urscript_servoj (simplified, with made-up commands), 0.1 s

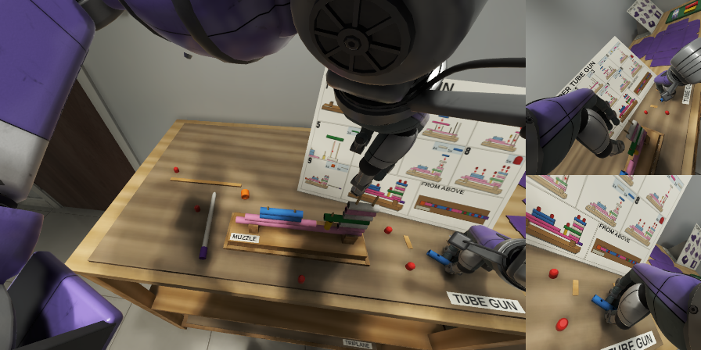R joints 103 62 -90 127 37 -78 86, 485 -216 24, 0 0 -100, 97 -24 0, 9, tips 15 34 124, 24 58 125, 6 58 125, -10 43 55. L joints 146 32 -88 132 79 -84 87, 401 4 238, 0 2 -100, -96 28 0, 27, tips 15 -26 125, 24 -68 125, 6 -68 126, -10 -40 66. Torso joints 372. Base. Head 28 46. Camera 174 38 432, 61 33 -72, 47 -88 0
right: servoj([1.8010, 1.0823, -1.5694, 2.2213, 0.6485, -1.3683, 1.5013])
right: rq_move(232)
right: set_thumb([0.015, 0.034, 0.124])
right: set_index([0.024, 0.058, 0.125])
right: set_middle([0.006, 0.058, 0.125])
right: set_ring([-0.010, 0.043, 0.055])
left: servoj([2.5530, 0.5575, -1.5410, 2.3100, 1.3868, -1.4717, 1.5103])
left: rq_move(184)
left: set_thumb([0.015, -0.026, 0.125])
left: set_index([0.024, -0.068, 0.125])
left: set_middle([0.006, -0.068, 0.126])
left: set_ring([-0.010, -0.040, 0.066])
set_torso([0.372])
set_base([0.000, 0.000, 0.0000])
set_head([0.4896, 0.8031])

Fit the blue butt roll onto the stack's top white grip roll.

right: servoj([1.8325, 1.0860, -1.5431, 2.2463, 0.6964, -1.3957, 1.4741])
right: rq_move(255)
right: set_thumb([0.016, 0.046, 0.120])
right: set_index([0.023, 0.052, 0.123])
right: set_middle([0.005, 0.053, 0.122])
left: servoj([2.5300, 0.6619, -1.4598, 2.3337, 1.4659, -1.3672, 1.2129])
left: rq_move(182)
left: set_ring([-0.010, -0.040, 0.065])
set_head([0.4870, 0.8032])
